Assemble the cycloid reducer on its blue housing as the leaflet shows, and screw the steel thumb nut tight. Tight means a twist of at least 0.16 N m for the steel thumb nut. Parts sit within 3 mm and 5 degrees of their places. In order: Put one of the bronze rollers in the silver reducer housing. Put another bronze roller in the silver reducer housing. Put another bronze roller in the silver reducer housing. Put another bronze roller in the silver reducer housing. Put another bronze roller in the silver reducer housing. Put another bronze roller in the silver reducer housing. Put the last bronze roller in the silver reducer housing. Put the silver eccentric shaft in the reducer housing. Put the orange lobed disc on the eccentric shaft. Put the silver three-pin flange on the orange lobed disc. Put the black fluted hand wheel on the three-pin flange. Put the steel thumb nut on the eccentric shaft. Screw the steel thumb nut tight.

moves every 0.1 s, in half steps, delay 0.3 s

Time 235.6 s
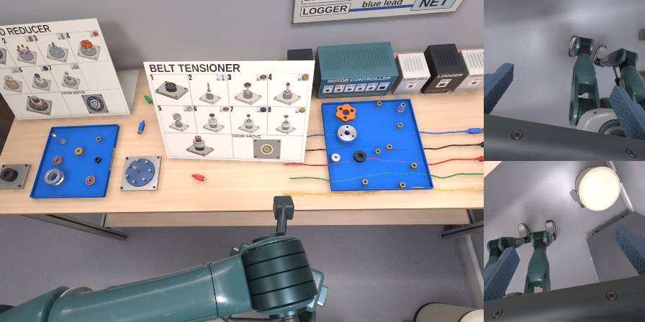C566 R659633233500600501593500463110e663562159 L499625252499600499593500463110e426572232

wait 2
L500500502500498498500
L501500504499496496500
L501500504499492494500e493514496
L501502506498490491500
L502502509497488487500e487528495
L504504511497486485500e489530495
L508504512495486485500e485538501
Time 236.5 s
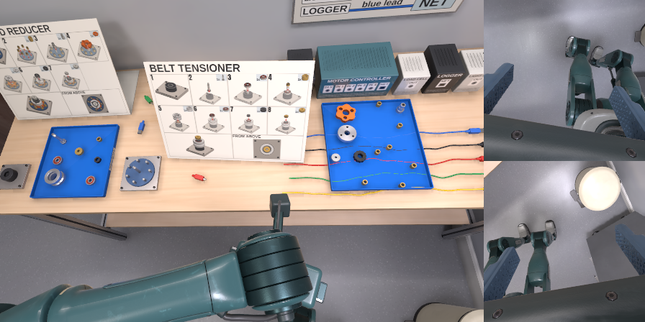C566 R659633233500600500593500463110e663562159 L499625252502600499594498466110e425574232

L510506512494486482500e489546506
L513506513494484482500e488550510
L517508514492484480500
L523508515490486479500e497558522
L528508514490490481500e502556529
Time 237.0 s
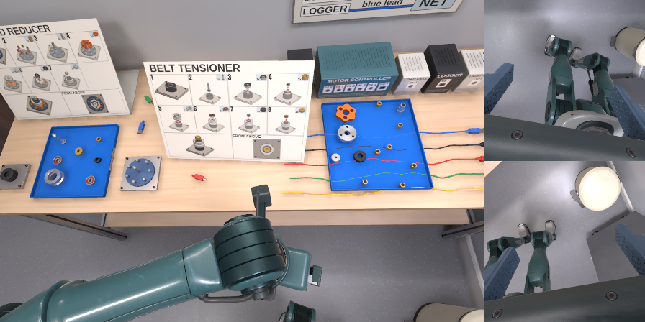C566 R659633233500600501593500463110e663562159 L500627255517599496596483479110e422585231

L534510514487490483500e507554534
L539510511487492483500e514552540
Re500502498 L545510510487496485500e521550546
L549508509488498489500e525540555
L558506507490500492500e537530564
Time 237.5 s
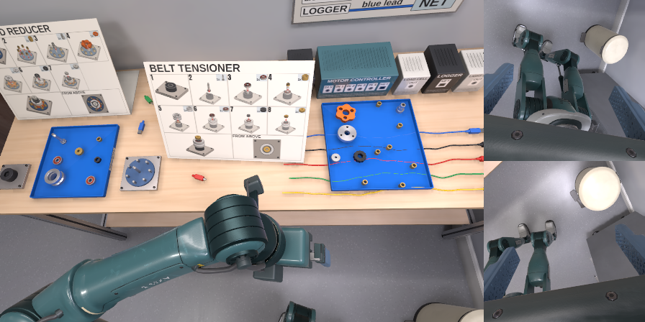C566 R659633233500600501593500463110e663562159 L507629259535593490593464493110e421600238

L559508503491504496500e540520562
L556510498492504500500e542510559
L554510498495504505500e548498560
L552510495496506509500e551484558
L548510496499504512500e553478555
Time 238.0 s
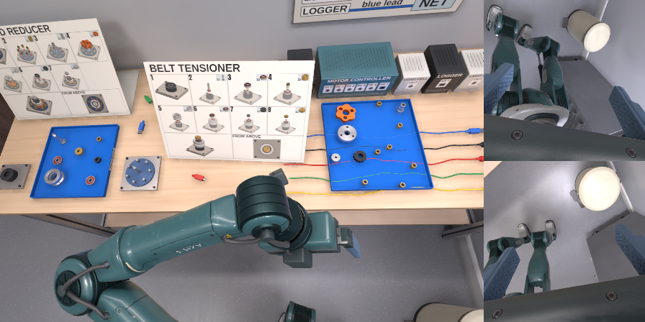C566 R659633233500600500593500463110e663562159 L521631261544588481589455498110e429610253

Re500506498 L544512497503504515500e555468549
L537514498506504518500e552460542
L531514501508502518500e550452534
L524516503510500519500e545452526
L517512508512498519500e543450520
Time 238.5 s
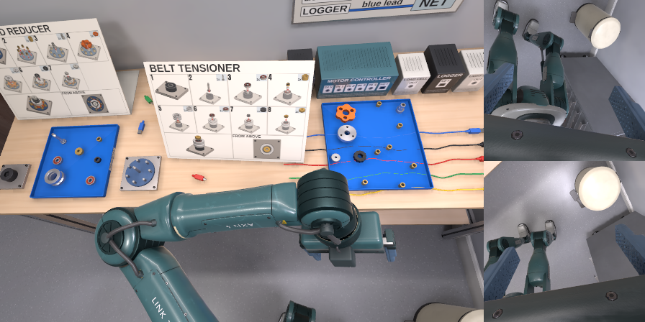C566 R659634233500600500593500463110e663563159 L534634260534591477593464495110e444606269

L510512510512496519500e542448513
L505512513512496519500e537450508
L503510515513496517500e532454505
L501506515513496515500e528458502
L499504514512494513500e523462499
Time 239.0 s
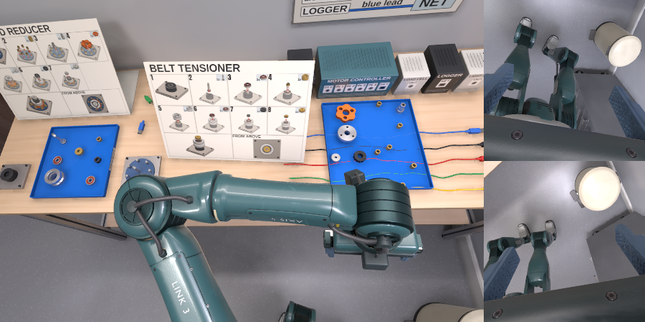C566 R659633233500600501593500463110e663562159 L540638262516598486598483493110e457592276

L497504514510494510500e519468496
L497504512508496508500e515474497
L498502508507498506500e511482498
L499500504
hold
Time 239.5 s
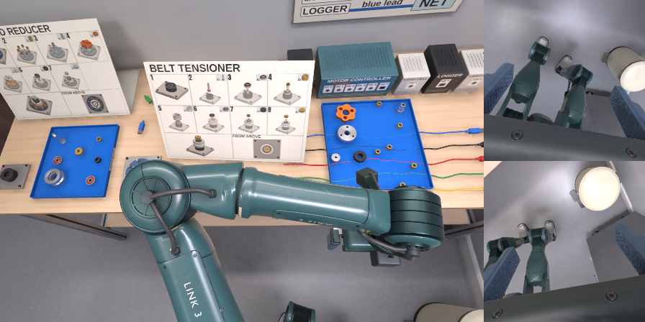C566 R659633233500600500593500463110e663563159 L540640266503600497600497497110e464581276

hold
B501500499
B509502495
B522504489
B536507481
B547509475
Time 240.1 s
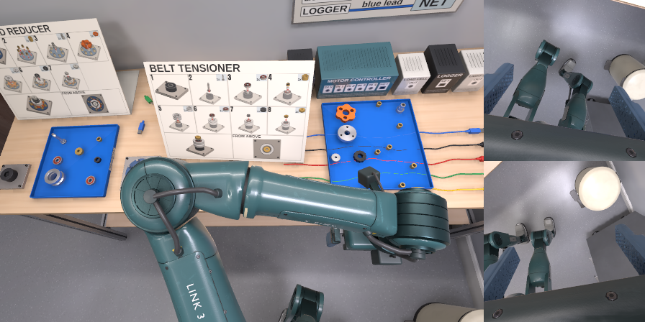C566 R659633233500600501593500463110e663562159 L540640267500600500600500498110e466579276

B554510471
B558510470
B556510471
B551509473
B542508477
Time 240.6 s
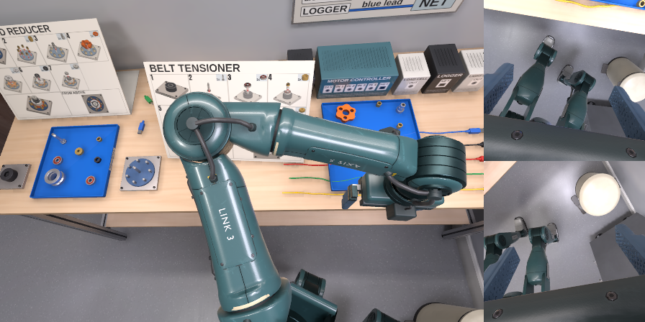C566 R669633245500600501589500455110e667562174 L553640290501600500599499489110e482579309

B529505484
B514503492
hold
hold
hold
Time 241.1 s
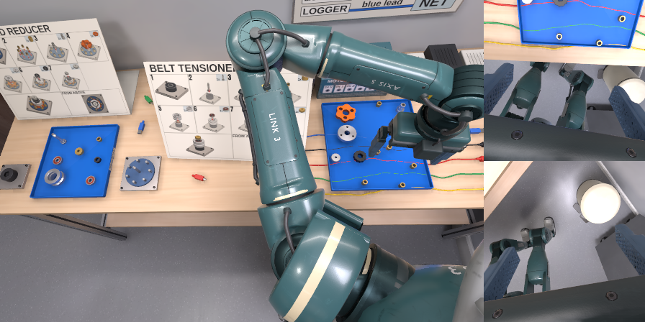C566 R680634257500600500585500448110e671562184 L568640311500600500598500481110e496579332

hold
hold
hold
hold
E510500
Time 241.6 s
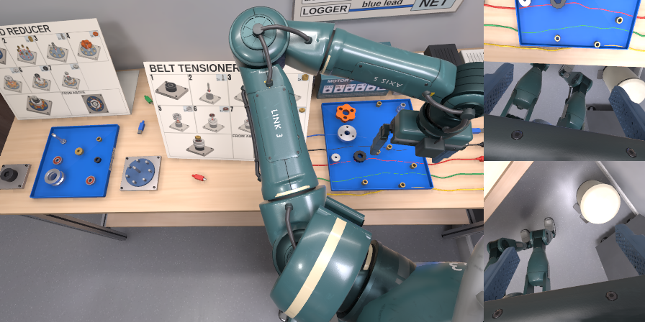C566 R680633257500600500585500448110e671562184 L568640311500600500598500481110e496579333

E531500
E554499
E562499
E548499
hold
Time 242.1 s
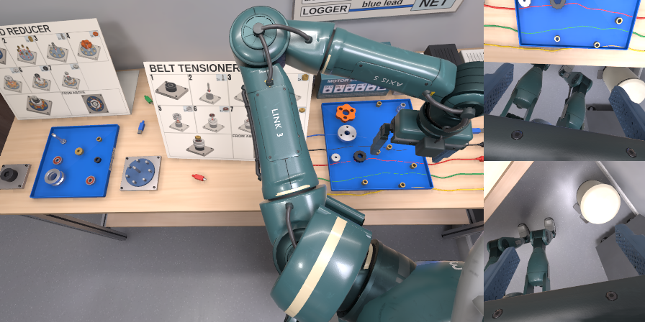C566 R680633257500600500585500448110e671562184 L568640311500600500598500481110e496579333

hold
hold
hold
hold
hold
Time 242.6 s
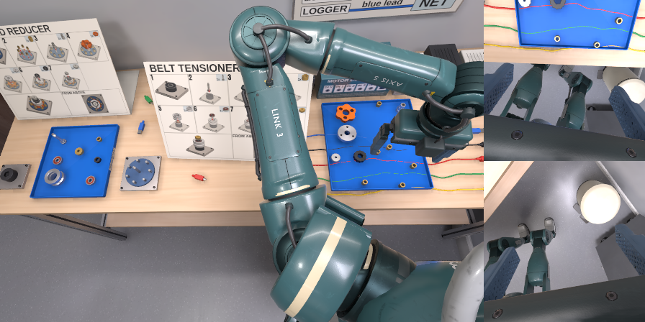C566 R680633257500600500585500448110e671562184 L568640311500600500598500481110e496579333

L497516501500498500460
L492536504500494500460
L490558505500490500460
L490578505500488500460
L490590505500486500460
L490594505500486500460e505538510
L492592504500486500460e510536509
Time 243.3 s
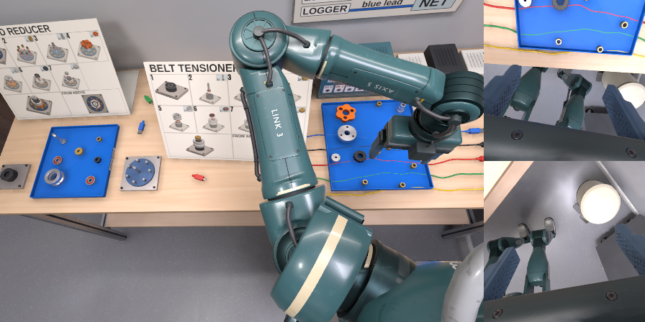C566 R680633257500600500585500448110e671562184 L567648312500600500599500485089e495582334

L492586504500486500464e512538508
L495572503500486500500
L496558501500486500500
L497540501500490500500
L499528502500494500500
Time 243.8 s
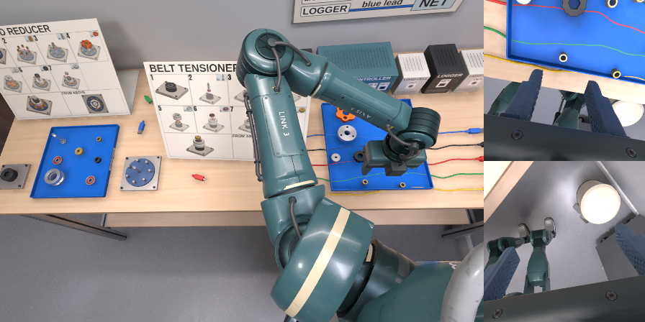C566 R680633257500600500585500448110e671562184 L564672313500600499600500498044e497593337

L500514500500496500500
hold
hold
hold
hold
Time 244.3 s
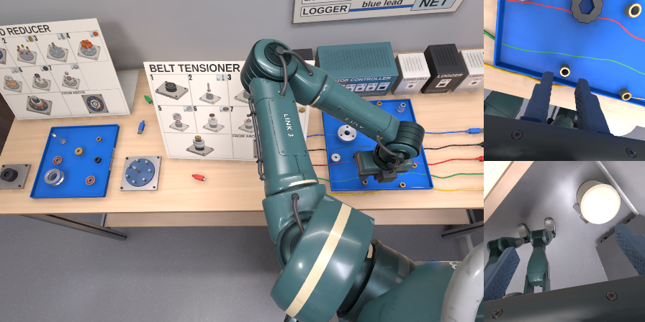C566 R680633257500600500585500448110e671562184 L564683313500600499600500507026e499599338

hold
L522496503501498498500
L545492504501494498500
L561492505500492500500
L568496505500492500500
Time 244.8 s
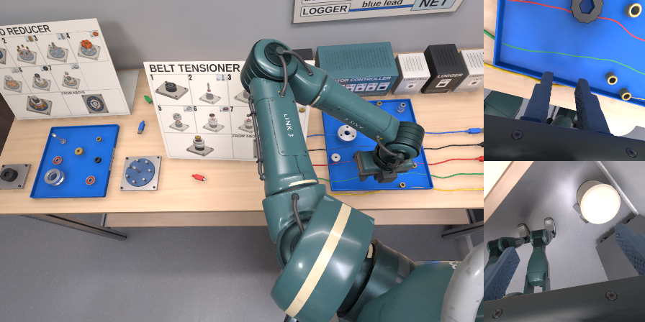C566 R680633257500600500585500448110e671562184 L564683313500600499600500507026e499599338

L554502503500492500500
L534508500500492500500
L516506501
L506502502
hold
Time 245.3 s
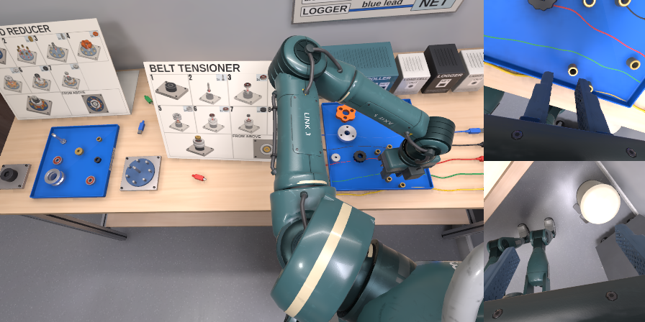C566 R680633257500600500585500448110e671562184 L579682314500600499599500514026e514600339

hold
L500522500e506504500
L500542500
L500544500
L498538499
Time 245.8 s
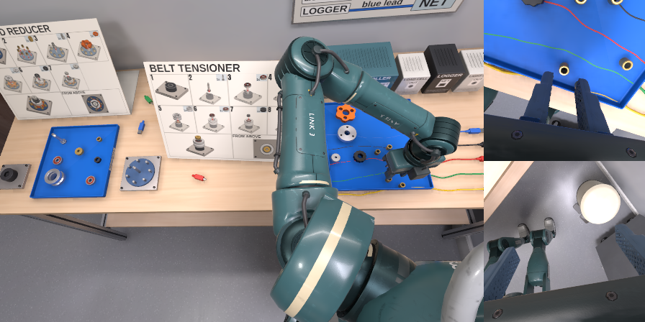C566 R680633257500600500585500448110e671562184 L580683315500600500599500515026e515600339

L500526500
L500514500500500500483
hold
hold
L500500500
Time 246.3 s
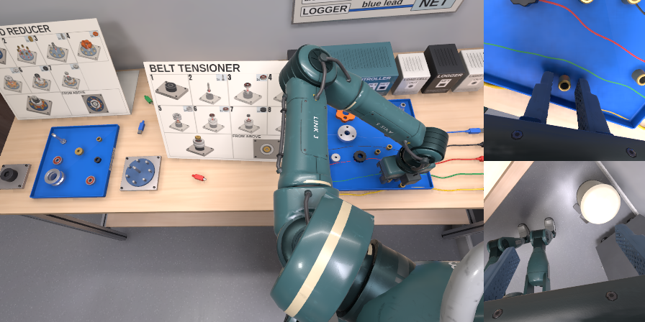C566 R680633257500600501585500448110e671563184 L580693315500600500599500515023e517605339

L498498499
L493484502500500500496
L484464503500500500504
L460444508500498500500
L431432511500496500500
L408428516500494500500
